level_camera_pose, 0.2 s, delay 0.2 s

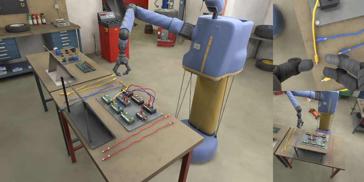R -125 737 1520, -5 100 -2, -94 -5 -34, 19, tips 0 -22 158, 15 20 160, -15 20 160. Base. Camera 830, 1 51 86, 100 -1 0
R469684630495600498406495466019t500500500i500500500m500500500 B500500500

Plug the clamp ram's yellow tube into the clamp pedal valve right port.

R471701628489599494405488471019
